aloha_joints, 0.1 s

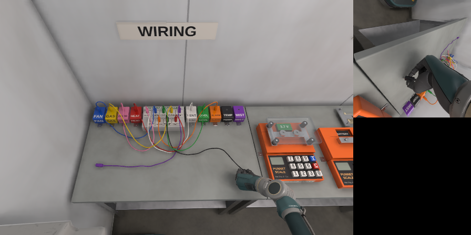R joints 103 106 -131 100 122 -36 -156, 393 -489 27, 77 -21 -60, -13 88 -47, 5, tips 15 31 124, 16 55 126, 6 45 63, -10 43 56, -22 42 51. Torso joints 686. Base. Camera 114 -176 910, 54 -2 -84, -2 -100 1
[1.792, 1.856, -2.283, 1.745, 2.128, -0.622, -2.724, 0.05, 0.015, 0.031, 0.124, 0.016, 0.055, 0.126, 0.006, 0.045, 0.063, -0.010, 0.043, 0.056, -0.022, 0.042, 0.051, 0.686, 0.000, 0.000, 0.000]

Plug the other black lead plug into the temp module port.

[1.798, 1.850, -2.296, 1.730, 2.141, -0.620, -2.740, 0.00, 0.016, 0.043, 0.120, 0.018, 0.044, 0.122, 0.006, 0.045, 0.063, -0.011, 0.043, 0.056, -0.021, 0.042, 0.050, 0.686, 0.000, 0.000, 0.000]
